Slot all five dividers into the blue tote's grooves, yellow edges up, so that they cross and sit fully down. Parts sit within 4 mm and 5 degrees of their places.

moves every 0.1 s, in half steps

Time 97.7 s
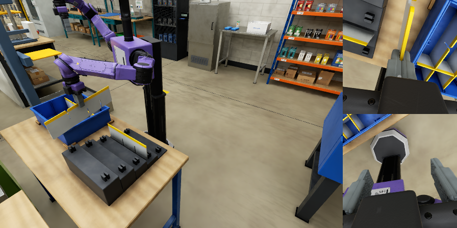C535 R330560566500600500443500582094e343542641 L381628445502600499413502549004e463586448

L449506542500544500500e447502498
L449506542502544499500e448502500
L449506542502544499500
L449506542500544500500
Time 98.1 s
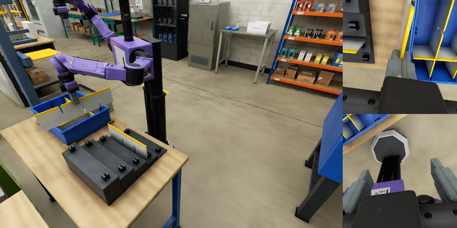C535 R330560566500600500443500582094e343542641 L371629453502600499431502572004e453586448

L448506543500546500500
L448506543500546500500
L450506543501544497500
L449506542501544497500e441508512
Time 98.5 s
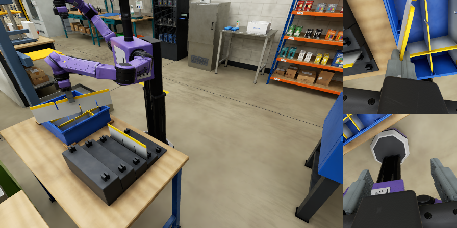C535 R330560566500600500443500582094e343542641 L361630461503600499455502589004e442586449

L449506542500544500500e444512513
L448506543500544500500e443516516
L449506542500544500500
L449506542502544499500
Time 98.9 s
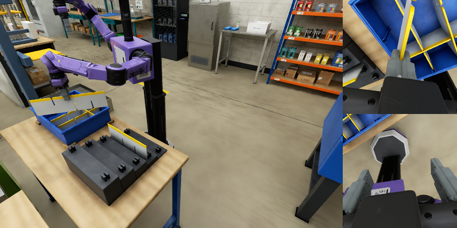C535 R330560566500600500443500582094e343542641 L352632468503600498479502598004e431588452

L449506542502544499500
L449506542502544499500
L448506543500546500500e441518530
L448506543500546500500
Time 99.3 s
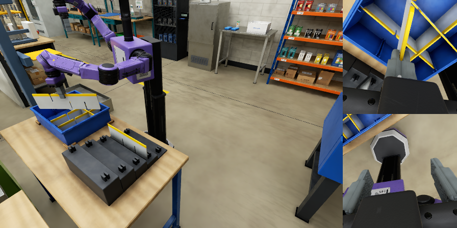C535 R330560566500600500443500582094e343541641 L341633476504600498513501599004e420590457

L450506543501544497500
L450506543501544497500
L449506542502544499500
L451510541500542500500e454524542
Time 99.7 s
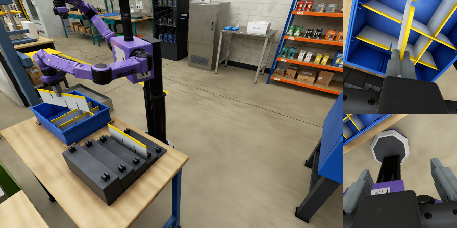C535 R330560566500600500443500582094e343541641 L331634484505600498541500591004e409593464

L456514536500538500500
L467520528500528500500
L479520515501518502500
L492516506
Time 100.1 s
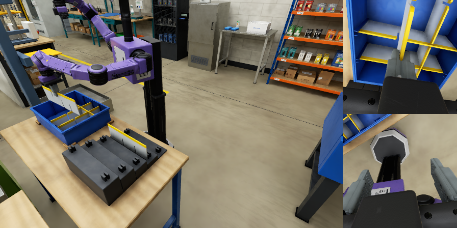C535 R330560566500600500443500582094e343542640 L325637490505600497558500582004e402597471

hold
L502500499500500500500
hold
hold
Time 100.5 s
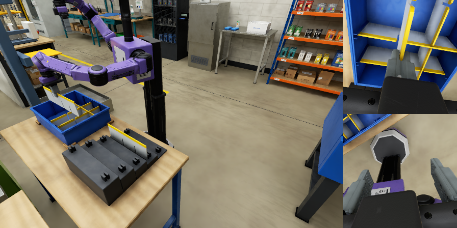C535 R330560566500600500443500582094e343542640 L324639490504600497560500580004e402597471

L500502500
L502506499
L502512499
L502516499
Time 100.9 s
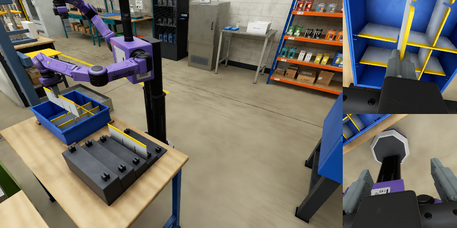C535 R330560566500600500443500582094e343542640 L324640490504600497560500580004e402598471

L502520499
L500520500
L499520503
L496520505501500502500
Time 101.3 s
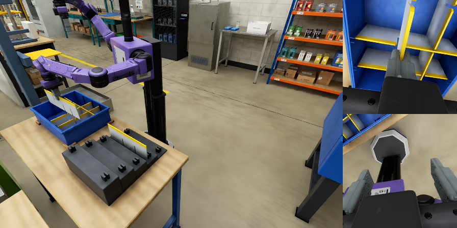C535 R330560566500600500443500582094e343542640 L324645490504600497560500580004e403600470

L497522504
L500524500504500503500e505526497
L503530501505500504500
L504538498505500504500
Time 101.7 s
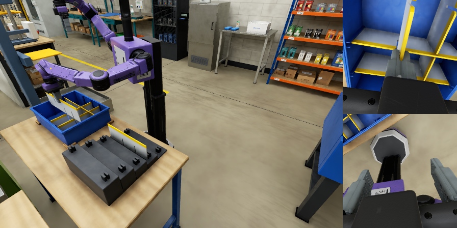C535 R330560566500600500443500582094e343541641 L324650490502600499560499580004e404604470

L504546498503500505500
L504554498
L504564498501500502500e511538499
L502568499e507542505
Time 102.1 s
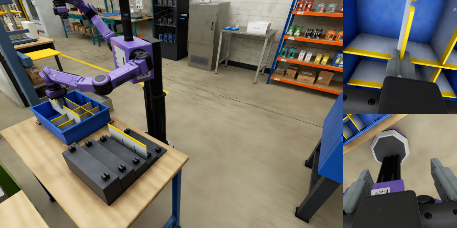C535 R330560566500600500443500582094e343541641 L325661489500600500560500580004e406610469

L502568499
L500562500
L500546500
L501532502
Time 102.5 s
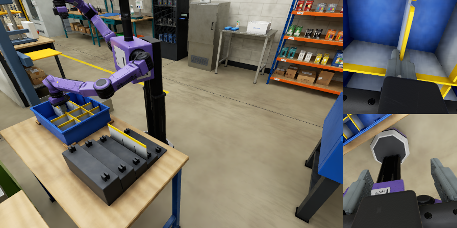C535 R330560566500600500443500582094e343541641 L325672490500600501560499580004e406616470

L503516501
L502506499
hold
hold
hold
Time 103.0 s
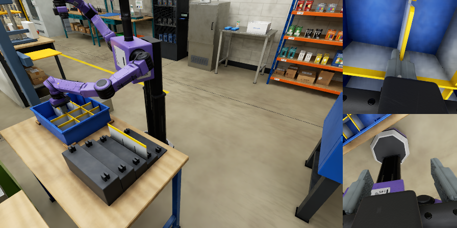C535 R330560566500600500443500582094e343541641 L325673489500600501560500580004e407616470

L500500500500500500532
hold
hold
hold
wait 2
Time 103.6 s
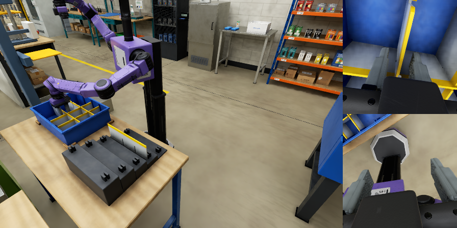C535 R330560566500600500443500582094e343541641 L325673489500600501560500580036e407616470

L500488500
L500474500e499494498
L502450499e499482494
L505432497e499470489
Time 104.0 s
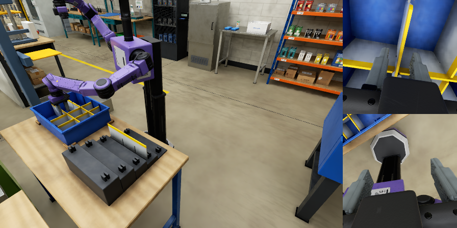C535 R330560566500600500443500582094e343542641 L325667489500600501560500580036e407615469

L519420488e512460476
L536424479e529466465
L560440465e551474451
L581460452e574484442
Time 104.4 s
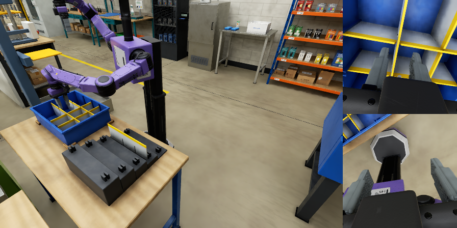C535 R330560566500600500443500582094e343541641 L333654485499600500560500580036e412609463

L597474444e590486438
L606484439e599490443
L609490437e605494451
L609492437e611496459
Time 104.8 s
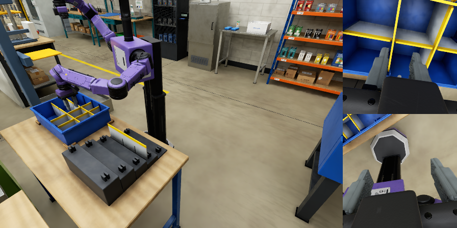C535 R330560566500600500443500582094e343542641 L352651474499600500560500580036e430607452

L609494437e611492468
L609494437e616492477
L611496436e616488485
L611496436e621488494
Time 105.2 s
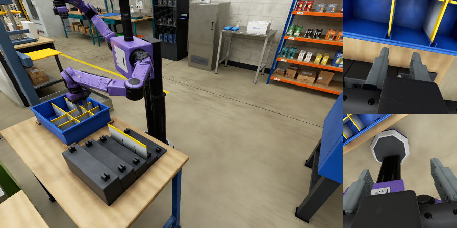C535 R330560566500600500443500582094e343541641 L370649464499600500560500580036e452605448

L609498437e616484503
L609500437e616482512
L609502437
L611502436
